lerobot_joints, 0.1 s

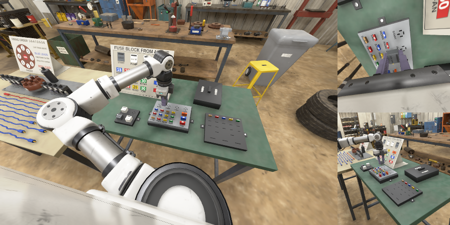R joints -75 98 81 113 79 95 52, 666 139 108, 1 1 -100, 100 -2 1, 27. Torso joints 635. Base. Camera 245 18 542, 62 15 -77, 23 -97 0
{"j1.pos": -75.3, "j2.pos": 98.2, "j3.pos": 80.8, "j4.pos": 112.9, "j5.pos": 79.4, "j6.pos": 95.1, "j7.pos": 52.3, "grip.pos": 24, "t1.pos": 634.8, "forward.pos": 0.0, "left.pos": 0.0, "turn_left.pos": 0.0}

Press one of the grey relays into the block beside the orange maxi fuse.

{"j1.pos": -68.4, "j2.pos": 99.0, "j3.pos": 81.5, "j4.pos": 112.9, "j5.pos": 78.9, "j6.pos": 94.0, "j7.pos": 45.5, "grip.pos": 0, "t1.pos": 634.8, "forward.pos": 0.0, "left.pos": 0.0, "turn_left.pos": 0.0}
